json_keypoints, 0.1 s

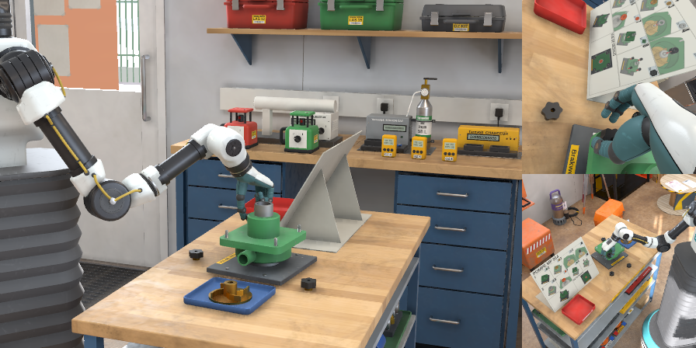R 538 -266 109, -1 0 -100, 96 27 0, 32, tips 20 22 124, 24 69 125, 6 69 125, -10 40 66, -21 39 60. Base. Camera -379 -1958 615, 48 86 -20, 87 -48 1
{"arm": {"points": [539.0, -265.8, 229.3, 513.4, -272.5, 109.4, 563.3, -258.7, 109.2], "thumb": [20.2, 22.1, 124.4], "index": [23.8, 68.6, 125.0], "middle": [6.4, 69.2, 124.8], "ring": [-9.9, 40.3, 66.2], "little": [-21.5, 39.0, 59.5]}, "base": [0.0, 0.0, 0.000]}

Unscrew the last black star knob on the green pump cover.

{"arm": {"points": [539.6, -298.7, 229.6, 515.6, -305.6, 109.6, 563.7, -292.4, 109.6], "thumb": [15.6, 24.0, 124.3], "index": [23.8, 69.0, 125.1], "middle": [6.2, 69.6, 125.2], "ring": [-9.9, 40.3, 66.0], "little": [-20.6, 39.0, 58.9]}, "base": [-0.1, 0.1, 0.000]}
